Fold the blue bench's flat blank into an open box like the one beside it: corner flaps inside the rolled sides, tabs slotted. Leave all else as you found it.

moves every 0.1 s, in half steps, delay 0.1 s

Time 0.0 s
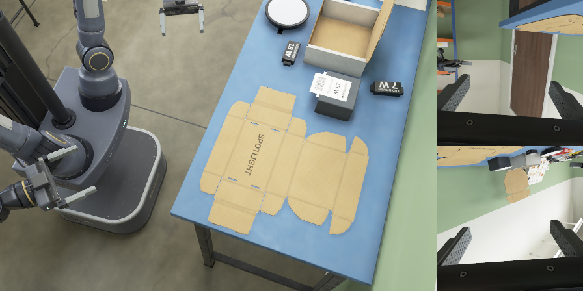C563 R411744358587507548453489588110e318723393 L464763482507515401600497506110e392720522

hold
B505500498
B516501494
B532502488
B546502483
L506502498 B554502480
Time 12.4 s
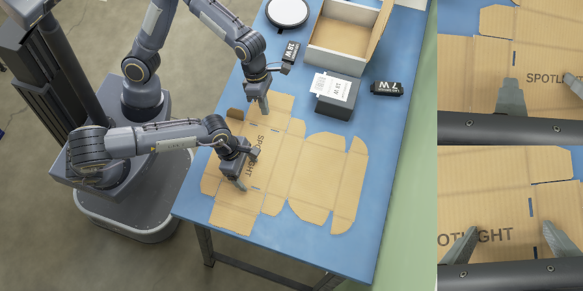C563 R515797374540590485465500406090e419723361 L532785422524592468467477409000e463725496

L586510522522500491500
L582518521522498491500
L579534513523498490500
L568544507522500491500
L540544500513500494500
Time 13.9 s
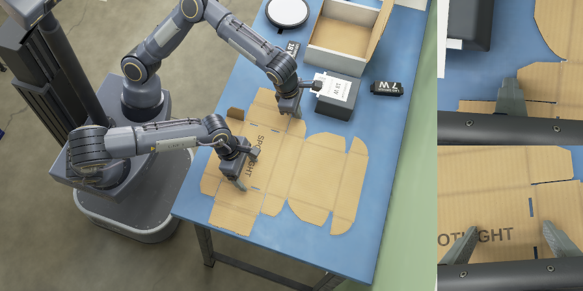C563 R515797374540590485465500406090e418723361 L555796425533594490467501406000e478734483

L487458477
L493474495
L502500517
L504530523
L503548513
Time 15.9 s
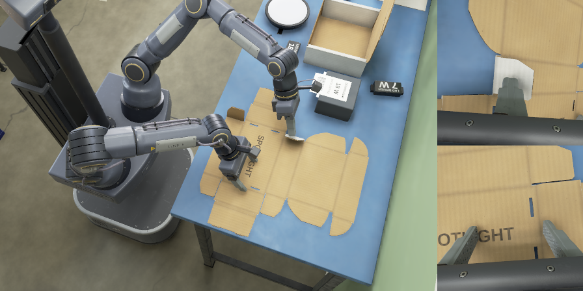C563 R515797374540590485465500406090e419723361 L548791404518585450470456415000e481736488

L491520481490500504500
L494516490494500502500
L496510493
hold
hold
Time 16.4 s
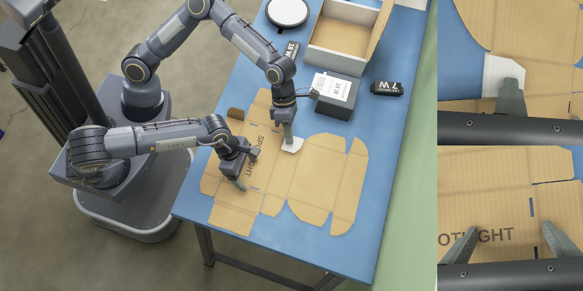C563 R515797374540590485465500406090e419723361 L546795400517582445471450418000e483738488

L488474508512500495500
R499510501 L476450518522500491540
R497496503 L473452527525500489540
R493480501501498501460 L480480531523500490540
R476458491501498501460 L481494530523500490540
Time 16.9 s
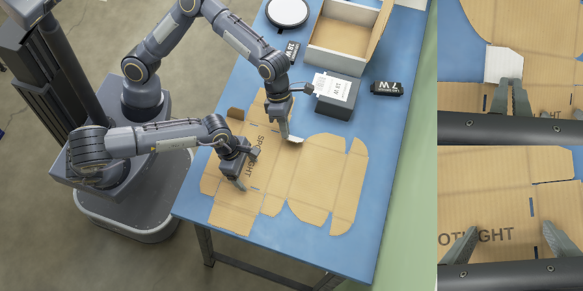C563 R514797374539591485465500406090e419723362 L542788404521587456469464412013e477733487

R457446479501500501460 L478498530522502491540
R445454468501500504500 L477504528522502491540
R437468462 L477512528523500493540
R432480456502500506460 L477518523523500490540
R432492456502500506460 L479522519522500491532
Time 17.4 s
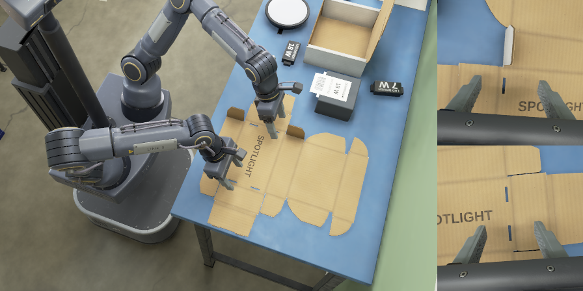C563 R502786367537592486466500406059e406720359 L537789411528592474466485407085e471728486

R433502458501500504460 L479526513522500491500
R433510458500500506460 L481528512522500491500
R440526462502500506460 L487528506514500495500
R452542470501500504467 L496526504
R473548484500500503500 L499522501
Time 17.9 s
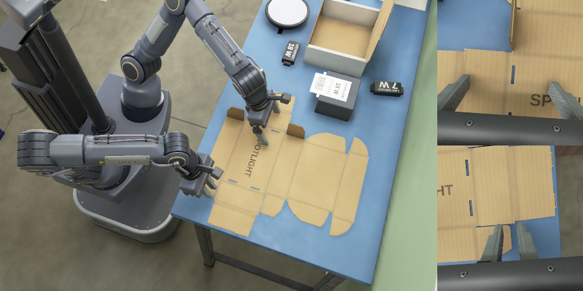C563 R486790357533594488466501406011e391719357 L533796414534593490465502406110e468727483

R489540496 L497520503
R501530504 L499520501
R501520507
R503510513
R506502519
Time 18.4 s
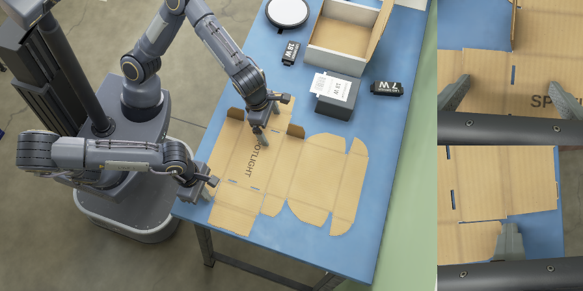C563 R484798356532594488466500406000e391719357 L533797414534593488466500406109e469727483

R506498516
R505494514
R506484513
R508470515
R509458522
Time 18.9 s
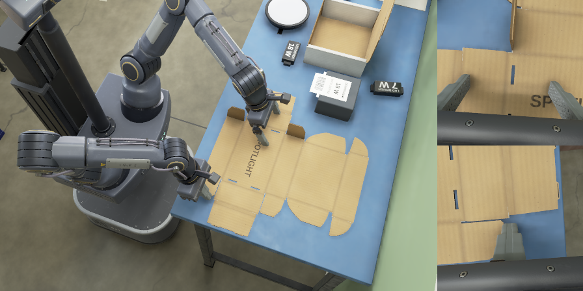C563 R484796357531594487465498406000e391719357 L533797414534593488465500406109e469727483

R510458523
R504474504
R495500483
R493530477
R495548488
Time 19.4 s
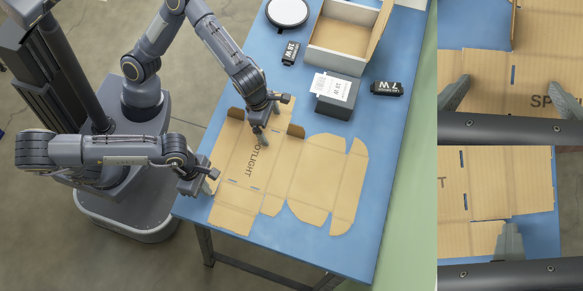C563 R484791357532594488466499406000e390719357 L533797414534593488465500406109e469727483

R501536504 L497520503
R505510514501500499500 Le510508496
R505484517510500496500
R506472519519500494500
R508464527526498490500
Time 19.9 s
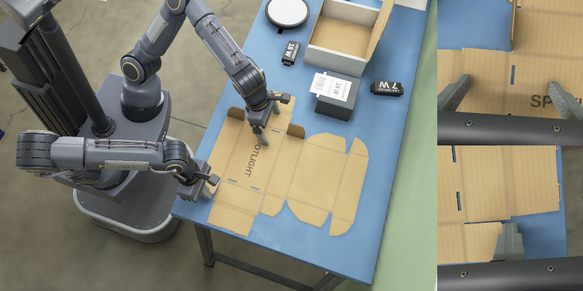C563 R485796358533594492465504406000e391719357 L533797414535593487465500406109e469727484

R512466535530498489500
R514468543530498489500
R517478549526498490500
R517488546522500491500
R517496546520500493500
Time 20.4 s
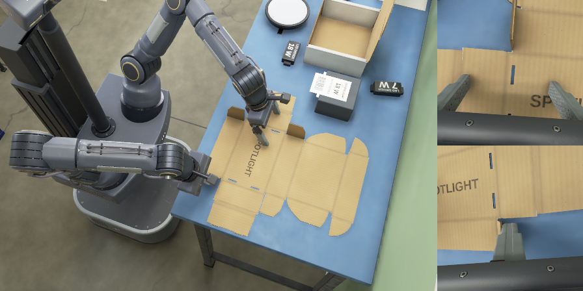C563 R488788366541590514467529410000e387719357 L533797414535593487465500406109e469727484

R516506545519500494500
R514512543517500493500
R514518543516500494500
R513520539514500495500
R509520532512500495500
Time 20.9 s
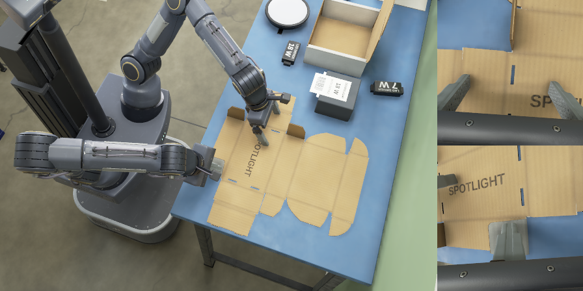C563 R492791378546584528469544416000e390720356 L533797414535593487465500406109e469727484

R506520522509500495500
R503516513506500498500
R502510506
R500504503
hold
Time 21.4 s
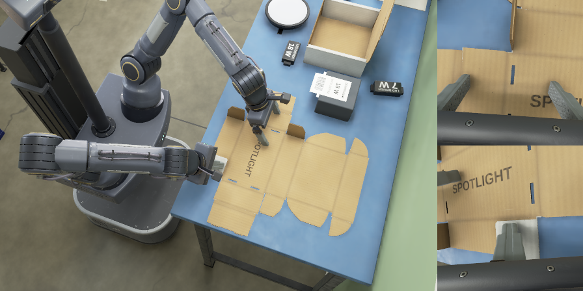C563 R494795382548581532470550419000e392720356 L533797414535593487465500406109e469727484

hold
R487478503487500506500
R473458505474500510500
R463450503465500512500
R458458497465500512500 L497524500
